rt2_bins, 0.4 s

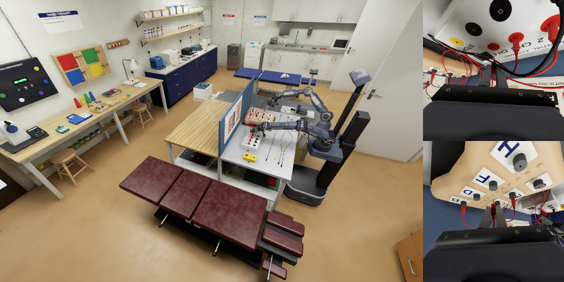R 720 -221 155, 49 49 -72, -71 70 0, 10. L 739 229 123, 54 -44 -72, 64 77 0, 10. Base. Camera 474 1802 1270, 34 -69 -64, -90 -43 -2

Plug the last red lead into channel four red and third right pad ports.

0 124 128 117 129 128 128 255 124 128 118 128 128 128 255 128 128 128
